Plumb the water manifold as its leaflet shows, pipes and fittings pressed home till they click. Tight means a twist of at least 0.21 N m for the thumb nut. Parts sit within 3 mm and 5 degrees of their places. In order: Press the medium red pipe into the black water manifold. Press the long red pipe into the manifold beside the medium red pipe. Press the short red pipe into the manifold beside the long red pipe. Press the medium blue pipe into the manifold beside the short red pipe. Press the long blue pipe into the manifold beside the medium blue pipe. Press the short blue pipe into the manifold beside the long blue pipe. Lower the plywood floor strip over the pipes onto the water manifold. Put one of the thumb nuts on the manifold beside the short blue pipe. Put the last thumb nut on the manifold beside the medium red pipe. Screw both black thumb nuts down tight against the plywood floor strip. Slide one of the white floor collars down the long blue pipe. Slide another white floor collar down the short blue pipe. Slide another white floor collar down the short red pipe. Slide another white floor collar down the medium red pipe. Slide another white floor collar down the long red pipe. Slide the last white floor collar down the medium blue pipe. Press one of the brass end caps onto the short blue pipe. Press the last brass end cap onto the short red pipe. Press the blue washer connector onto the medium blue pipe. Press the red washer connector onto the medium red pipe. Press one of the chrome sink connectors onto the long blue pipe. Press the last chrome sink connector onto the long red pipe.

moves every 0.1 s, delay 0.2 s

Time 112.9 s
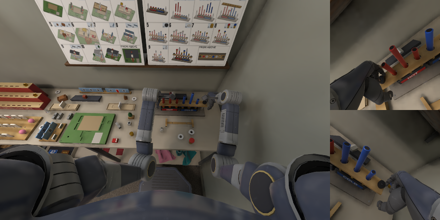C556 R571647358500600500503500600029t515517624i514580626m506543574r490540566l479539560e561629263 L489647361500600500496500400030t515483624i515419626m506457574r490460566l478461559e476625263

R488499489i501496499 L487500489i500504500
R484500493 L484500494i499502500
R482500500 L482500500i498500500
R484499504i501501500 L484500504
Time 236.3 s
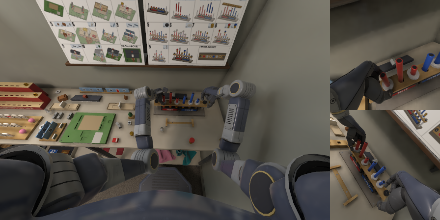C556 R560630350501600500462500593028t515517625i515576625m506544574r490540566l478539559e563627268 L497648368538593498497499400022t516481625i515432626m506456566r490458559l478459553e479622268

Lt500502500i500498500
Lt500503500i500497500
Lt500504500i500496500
Li500493500m500501503r500501503l501501502
Lt500499500m500501505r500502503l501501504
Li500497500m500500506r500502504
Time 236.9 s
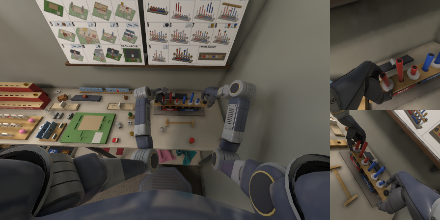C556 R560630350501600500462500593028t515517625i515576625m506544574r490540566l478539559e563627268 L497648368538593498497499400027t515484625i515428626m506456566r490459558l478459553e479622268

Lr500501503l500500503
Lm500500503
Lr500500502l500500502
Lm500500501
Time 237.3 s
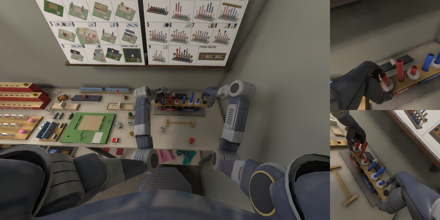C556 R560630350501600500462500593028t515517625i515576625m506544574r490540566l478539559e563627268 L497648368538593498497499400028t516483625i515423626m506457573r490461563l478460558e479622268

Lr500499502
hold
R499499498 L499498499l500501501
R496497495 L499489499e506495504
R493494490 L500478499
R489490484 L500465499
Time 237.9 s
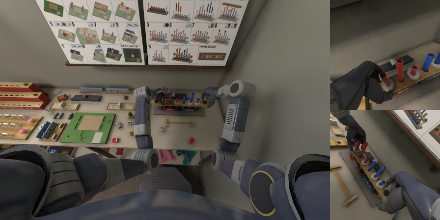C556 R559629349501600500462500593028t515517625i515576625m506544574r490540566l478539559e563627268 L497646368538593498497499400028t516483625i515423626m506457574r490460566l478461560e480621268

R487488481 L498457499
R489491484 L493462497500500503500
R493494490499500501500 L487470495500501507500
R497497495 L477474491500501512500
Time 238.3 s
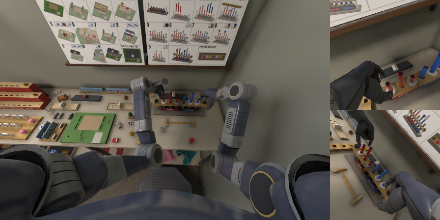C556 R555625342501600501462500593028t515517625i515576625m506544574r490540566l478539559e561628265 L496630367536593498497499400028t516483625i515423626m506457574r490460566l478461560e484617273

R499498498500500500500 L468475488500500516500
R499499499 L463477486501500517500e499496508
L463479486501501517500
L470484488500501513500
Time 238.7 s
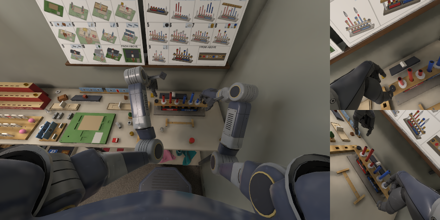C556 R554625341500600500462500593028t515517625i515576625m506544574r490540566l478539559e561628265 L482619363515599499497500400028t516483625i515423626m506457574r490460566l478461560e484615277

L478490491500500509500
L488495495
hold
hold
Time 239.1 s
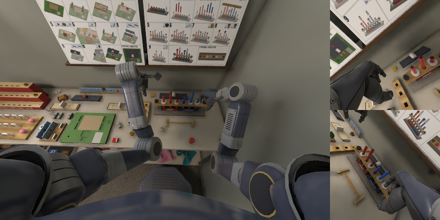C556 R554625341500600500462500593028t515517625i515576625m506544574r490540566l478539559e561628265 L472615359501600500496500400028t516483625i515423626m506457574r490460566l478461560e482615279

hold
Le496502501
Le487506503
Le481508504
Le480507505
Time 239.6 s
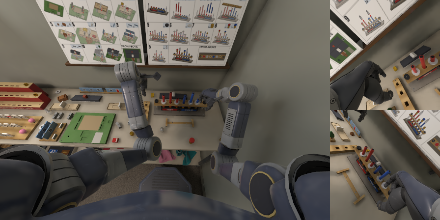C556 R554625341500600500462500593028t515517625i515576625m506544574r490540566l478539559e561628265 L472615359500600500496500400028t516483625i515423626m506457574r490460566l478461560e480616280

Le480507505
Le482505504
hold
hold
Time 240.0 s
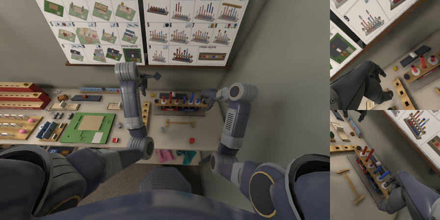C556 R554625341500600500462500593028t515517625i515576625m506544574r490540566l478539559e561628265 L472615359500600500496500400028t516483625i515423626m506457574r490460566l478461560e471619281

hold
B500502500
B500506500
B500513500
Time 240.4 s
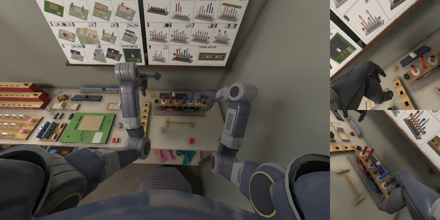C556 R554625341500600500462500593028t515517625i515576625m506544574r490540566l478539559e561628265 L472615359501600500496500400028t516483625i515423626m506457574r490460566l478461560e470619281

B500521500
B500528500
B500533500
B501539500
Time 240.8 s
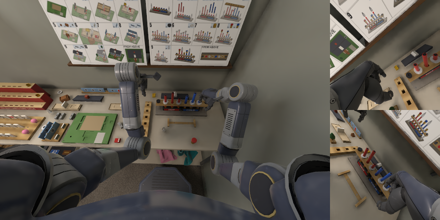C556 R553625341500600500462500593028t515517625i515576625m506544574r490540566l478539559e558628266 L471615359500600500496500400028t516483625i515423626m506457574r490460566l478461560e468619281

B501545500
B500550500
B500555500
B501559500
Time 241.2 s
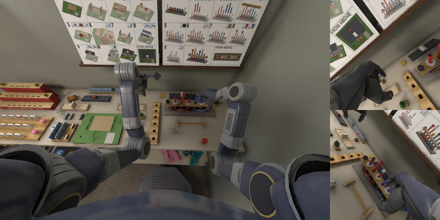C556 R554625341500600500462500593028t515517625i515576625m506544574r490540566l478539559e557628265 L471615359500600500496500400028t516483625i515423626m506457574r490460566l478461560e467619281

B501563500
B500566500
B500568500
B501569500
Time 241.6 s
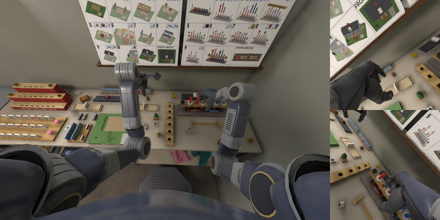C556 R554625341500600500462500593028t515517625i515576625m506544574r490540566l478539559e557628265 L472615359501600500496500400028t516483625i515423626m506457574r490460566l478461560e467619281

B501570500
B500570501
B500569501
B501568500
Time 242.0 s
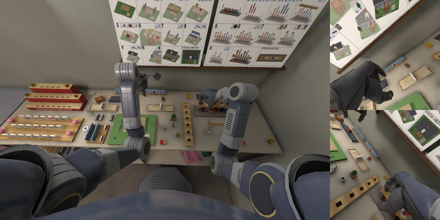C556 R554625341500600500462500593028t515517625i515576625m506544574r490540566l478539559e557628266 L472615359501600500496500400028t516483625i515423626m506457574r490460566l478461560e467619281

B501567500
B500564500
B500560500
B501557500
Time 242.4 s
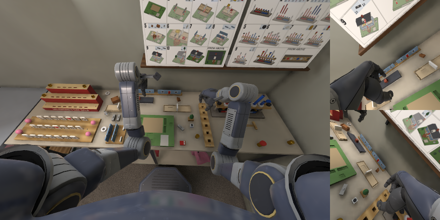C556 R554625341500600500462500593028t515517625i515576625m506544574r490540566l478539559e558628265 L472615359501600500496500400028t516483625i515423626m506457574r490460566l478461560e468619281

B501553500
B500547500
B500541500
B500536500
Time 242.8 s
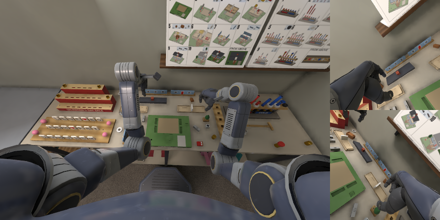C556 R554625341500600500462500593028t515517625i515576625m506544574r490540566l478539559e559628265 L472615359501600500496500400028t516483625i515423626m506457574r490460566l478461560e469619281

B500530500
B500523500
B501517500
B501510500
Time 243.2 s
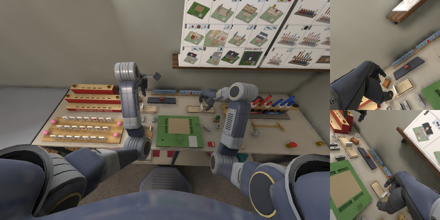C556 R554625341500600500462500593028t515517625i515576625m506544574r490540566l478539559e561628265 L472615359501600500496500400028t516483625i515423626m506457574r490460566l478461560e471619281

hold
hold
hold
hold
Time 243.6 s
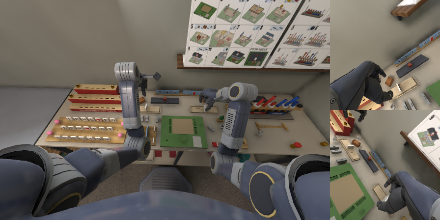C556 R554625341500600500462500593028t515517625i515576625m506544574r490540566l478539559e562628265 L472615359501600499496500400028t516483625i515423626m506457574r490460566l478461560e472619281

hold
hold
R499502499 L499502499
R500509499e500509501 L500509499e500509500
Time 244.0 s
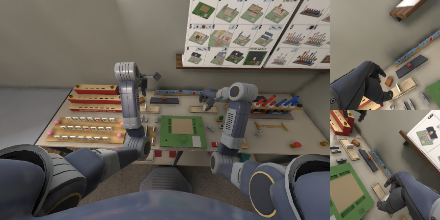C556 R554625341500600500462500593028t515517625i515576625m506544574r490540566l478539559e561628265 L472615359501600500496500400028t516483625i515423626m506457574r490460566l478461560e471619281

R500517499e500518502 L500517499e500517501
R500522499e500522500 L500523499e500522500
R500524499e500521498 L500524499e499522498
R499523499e500521498 L499523499e499521498
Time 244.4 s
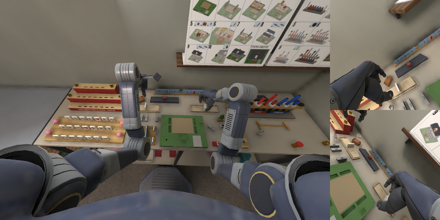C556 R554625341500600500462500593028t515517625i515576625m506544574r490540566l478539559e561630265 L472615359501600500496500400028t516483625i515423626m506457574r490460566l478461560e470621281

R499520499e500520500 L499520499e500520500
R500518499e500520502 L500518499e500519501
R500518499e500520502 L500518499e500519501
R499517499e501519502 L499517499e501519502
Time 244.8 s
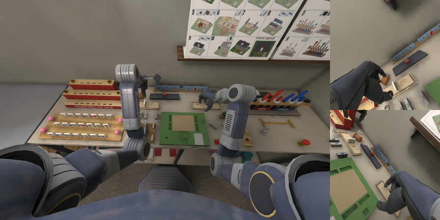C556 R554627341500600500462500593028t515517625i515576625m506544574r490540566l478539559e561630264 L472617359501600500496500400028t516483625i515423626m506457574r490460566l478461560e470621280

R499512499e502518505 L499513499e502516504
R500505499e501509505 Le501508504
hold
hold
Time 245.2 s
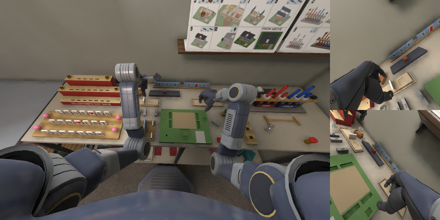C556 R554625341500600500462500593028t515517625i515576625m506544574r490540566l478539559e561628266 L472615359501600500496500400028t516483625i515423626m506457574r490460566l478461560e471619282

hold
hold
L494503506500499499500t500503500i500497500
L486507515500497498500t500507500i500493500
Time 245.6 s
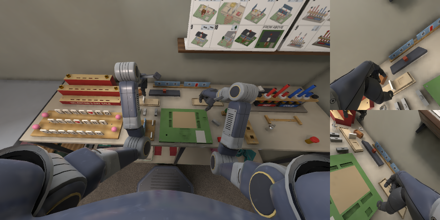C556 R554625341500600500462500593028t515517625i515576625m506544574r490540566l478539559e561628266 L472615359501600500496500400028t516483625i515423626m506457574r490460566l478461560e471619282

L477511524501495496500
L472515530502493495500
L469517533501492494500
L468517534501492493500
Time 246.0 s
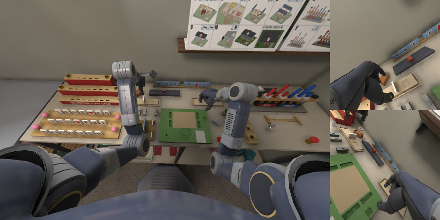C556 R554625341500600500462500593028t515517625i515576625m506544574r490540566l478539559e561628265 L465619368505600500502500400037t515489625i515417626m506457574r490460566l478461560e468618285

L467517534502491494500
L467517534503491494500
L467517533502492494500
L467517533502492494500
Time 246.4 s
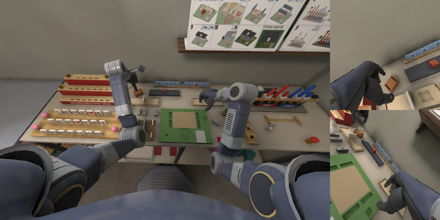C556 R554625341500600500462500593028t515517625i515576625m506544574r490540566l478539559e561628265 L451627383514599502515500401038t515489625i515417626m506457574r490460566l478461560e464614293

L467517533502491494500
L467518532502491495500
L472521526502492495500
L479523519502493496500
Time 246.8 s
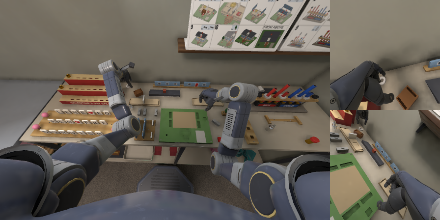C556 R554625341500600500462500593028t515517625i515576625m506544574r490540566l478539559e561628265 L437635399523597506527500404038t515489625i515417626m506457574r490460566l478461560e456606302

L488518510502496498500
L494511503
L496506499
hold
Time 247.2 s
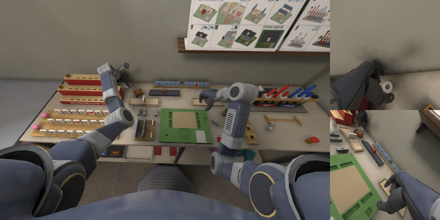C556 R554625341500600500462500593028t515517625i515576625m506544574r490540566l478539559e561628265 L430643406527596509534500406038t515489625i515417626m506457574r490460566l478461560e451604304

hold
hold
L494507496501499497500t500494500i500504500
L492512495501499496500
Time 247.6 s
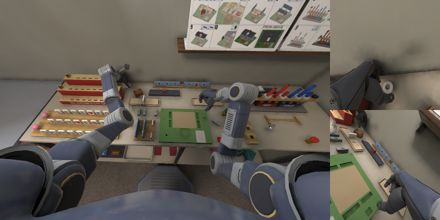C556 R554625341500600500462500593028t515517625i515576625m506544574r490540566l478539559e561628265 L430644407526596509534500406038t515489625i515417626m506457574r490460566l478461560e451604304

L491514495t500494500i500504500
L491514495t500496500i500505500
L492510495t500497500i500505500
L492507496t500496500i500506500
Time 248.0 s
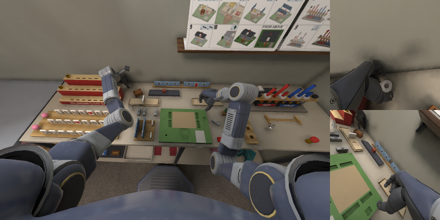C556 R554625341500600500462500593028t515517625i515576625m506544574r490540566l478539559e560628265 L429648406526596509534500406029t515483625i515421626m506457574r490460566l478461560e450605303

L492505496t500496500i500506500
Lt500495500i500507500
Lt499495500i500507500
Lt499494499i500507499
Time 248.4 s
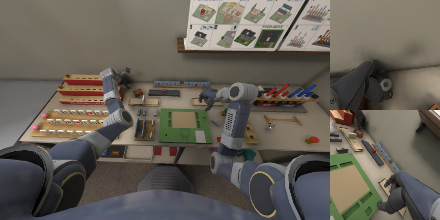C556 R554625341500600500462500593028t515517625i515576625m506544574r490540566l478539559e560628265 L429649406525596509534500406022t516479625i515428626m506457574r490460566l478461560e450605303

Lt499495499i500505499
Lt500491498i501508498m500500498r500500498l501499498
R496498500t500496500i501504500 L491502496t501487497i502512497m500500497r500500497
R489496505t500493500i501507500 L492493495t501487497m500500497r500500497l501499497
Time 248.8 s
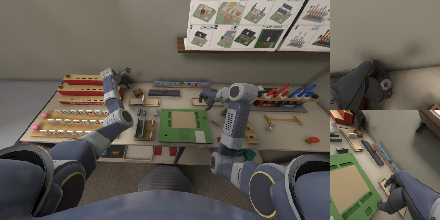C556 R554625341500600500462500593028t515517625i515576625m506544574r490540566l478539559e560628265 L429649406525596509534500406019t515478625i515431626m506457574r490460566l478461560e450605303

R480493511i500506500 L492481494t501486497i502513497m500500497r500500497
R470490517 L495464488502498498500t501487497m500500497r500500497l500500498e509501499
R461488520500500501500 L498452478501498501500m500500497r500500497l500500498e514504496
R456487521 L499456466501499501500e514509490
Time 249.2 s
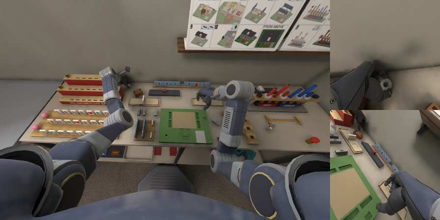C556 R548623344500600500462500593037t515511625i515583625m506544574r490540566l478539559e560626269 L430645404526596508534499406017t515477624i516432626m506456570r490460562l479460556e453605302

R455487522500501501500 L496463458501499502500m500500497r500500497l500499498
R454488521 L495475452499500502500
R454490521500500501500 L492483452498500503500m500500497r500499498l500499498
R454491520500500502500 L485488454497500503500
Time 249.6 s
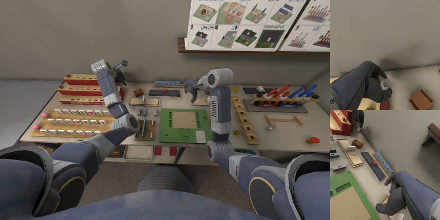C556 R530618355499600499463501593038t515510625i515583625m506544574r490540566l478539559e556621283 L430628390521597509535501406017t515477624i516432626m506456566r490460559l479459554e459612296

R454491518 L478491455497501503500m500499498r499499499l500499498
R453491515501501501500 L468494456497500504500
R450491512 L465495460498500504500t499487497i500511497m500499499r500499499
R450493509500500501500 L462496463498500504500
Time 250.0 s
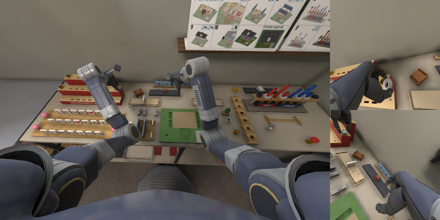C556 R508614364497600498463501593038t515510625i515583625m506544574r490540566l478539559e547613292 L422623370515599506535500406017t516477624i516433626m506456564r490459557l478458552e456617290

R451494507500500502500 L461497466497500504500
R451496503 L460496470498501504500i502513497r499499499
R451498497 L458497472498501505500
R451501490500501501500 L456498475498500505500
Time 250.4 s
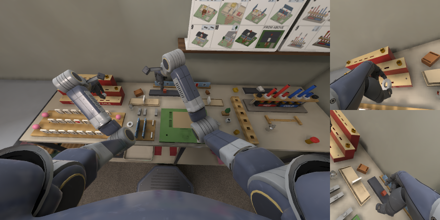C556 R486611369496600498464501593038t515510625i515583625m506544574r490540566l478539559e537605297 L405622355509600503535500406018t515476624i515432626m506455563r490458556l478458551e450619288

R453504485500501502500 L457498478498500504500e482494508
R457509478 L466498483498500503500
R463513471 L477498489
R470517465500500502500 L488498494
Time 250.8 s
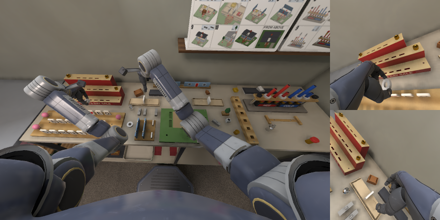C556 R465613364494600497465500594038t515510625i515583625m506544574r490540566l478539559e527602296 L385621345503600501535500406018t515476624i515432626m506455563r490458556l478458551e442617291

R475519461
R481522458500501501500
R487525458500501501500
R492529459499500501500
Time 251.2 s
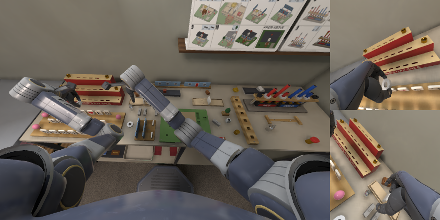C556 R451621348492600497465500594038t515510625i515583625m506544574r490540566l478539559e524609288 L381621343502600500535499406018t515476624i515432626m506455563r490458556l478458551e440616292

R495531460499500501500
R498533466
R501532474500500501500
R502525484
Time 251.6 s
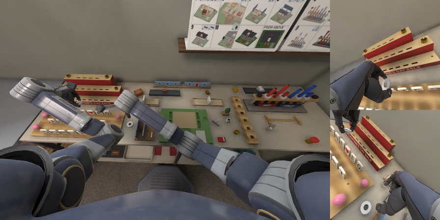C556 R447634331491600497465500594038t515510625i515583625m506544574r490540566l478539559e527618278 L381621343502600500535499406018t515476624i515432626m506455563r490458556l478458551e440616292

R501516493
R501507498
hold
hold
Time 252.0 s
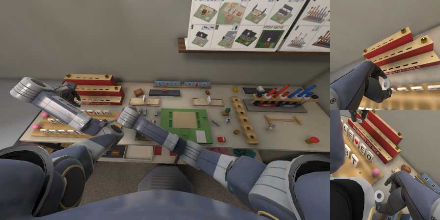C556 R447644325490599497465500594038t515510625i515583625m506544574r490540566l478539559e530622274 L381621343502600500535499406018t515476624i515432626m506455563r490458556l478458551e440616292

hold
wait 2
R502499500 L502499499
hold
L502498499
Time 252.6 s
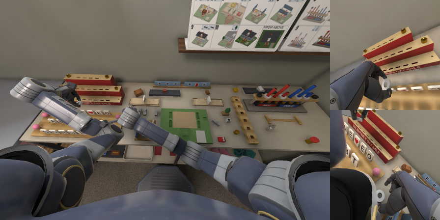C556 R447644325490599497465500594038t515510625i515583625m506544574r490540566l478539559e530622274 L381621343502600500535499406018t515476624i515432626m506455563r490458556l478458551e440616292

hold
hold
hold
Le494504493
Le487508486
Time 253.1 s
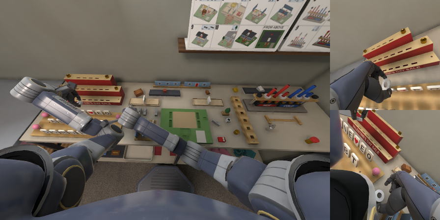C556 R448644325490599497465500594038t515510625i515583625m506544574r490540566l478539559e530622274 L381621343502600500535499406018t515476624i515432626m506455563r490458556l478458551e440616292

Le484509484
L501499499501500500500e484508485
Le485506485
Le485505486
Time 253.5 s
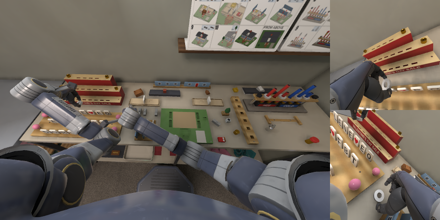C556 R448644325490599497465500594038t515510625i515583625m506544574r490540566l478539559e530622274 L381621343502600500535499406018t515476624i515432626m506455563r490458556l478458551e434620285

Le484504486
Le487502488
hold
hold
